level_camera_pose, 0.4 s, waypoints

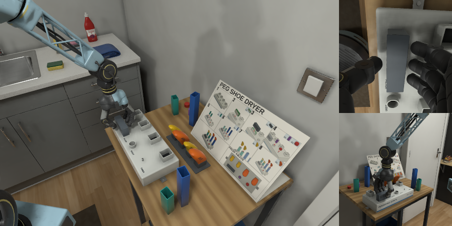R -246 644 716, 6 100 3, 86 -6 50, 42, tips 0 -34 176, 30 32 178, 0 32 178, -30 32 178. Base. Camera 753, -2 64 77, 100 3 0
R438661429506600503586494550042t500500500i500500500m500500500r500500500 B500500500

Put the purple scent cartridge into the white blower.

R439657429506600503586494550044t500499500
